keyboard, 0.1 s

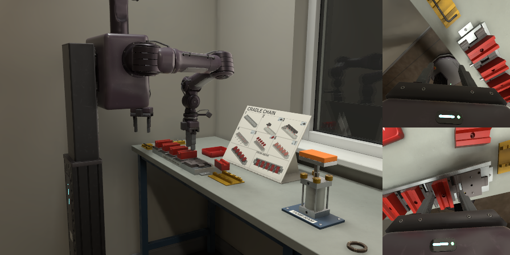R -3 373 1634, 0 100 0, 31 0 -95, 59. L -257 340 1860, 0 100 0, 97 0 -26, 60. Base. Camera 471, 0 17 98, 100 0 0

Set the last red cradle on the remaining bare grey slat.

R> d11 r1 s3 e7
